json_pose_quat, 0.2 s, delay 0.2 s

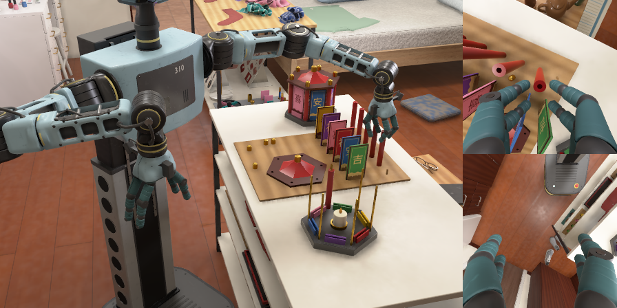R 386 -275 314, 0 0 -100, 0 100 0, 112, tips 19 -66 131, 19 66 131, -19 66 131, -19 -66 131. L 446 618 138, 2 9 -100, 98 -22 0, 28, tips 19 22 131, 19 -22 131, -19 -22 131, -19 22 131. Base. Camera 1118 -829 979, -58 63 -51, 74 68 -1
{"right": {"position": [0.386, -0.275, 0.314], "rotation": [0.001, 0.000, -1.000, 0.000], "gripper": 0.112, "thumb": [0.019, -0.066, 0.131], "index": [0.019, 0.066, 0.131], "middle": [-0.019, 0.066, 0.131], "ring": [-0.019, -0.066, 0.131]}, "left": {"position": [0.446, 0.618, 0.138], "rotation": [0.028, -0.781, -0.623, -0.034], "gripper": 0.028, "thumb": [0.019, 0.022, 0.131], "index": [0.019, -0.022, 0.131], "middle": [-0.019, -0.022, 0.131], "ring": [-0.019, 0.022, 0.131]}, "base": [0.000, 0.000, 0.000]}

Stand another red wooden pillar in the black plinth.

{"right": {"rotation": [0.000, 0.000, -1.000, 0.000]}, "left": {"position": [0.445, 0.618, 0.135], "rotation": [0.028, -0.781, -0.623, -0.035], "index": [0.019, -0.023, 0.131], "ring": [-0.019, 0.021, 0.130]}}
